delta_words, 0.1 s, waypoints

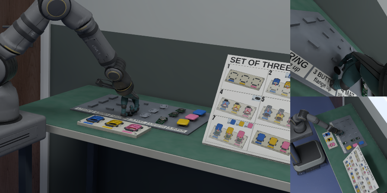R -26 503 1652, 0 100 0, 60 0 80, 16, tips 14 20 90, 14 60 91, 5 37 62. Base. Camera 503, 1 25 97, 100 -6 0

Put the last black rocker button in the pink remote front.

R right 0 tipaway 0 close 7t501505500i500495500m500500500 B500500500
